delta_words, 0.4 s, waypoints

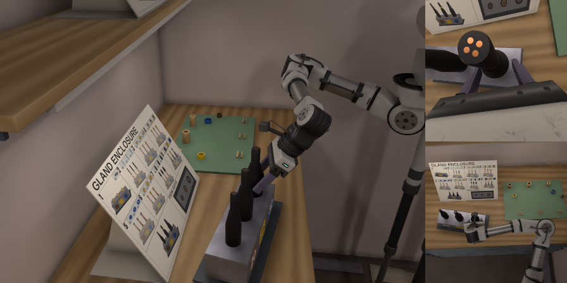R 116 585 821, -57 82 4, 7 1 100, 66. Base. Camera 708, -1 49 87, 100 1 0

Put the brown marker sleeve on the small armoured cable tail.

R right 77 up 77 away 16 cw 1 close 31
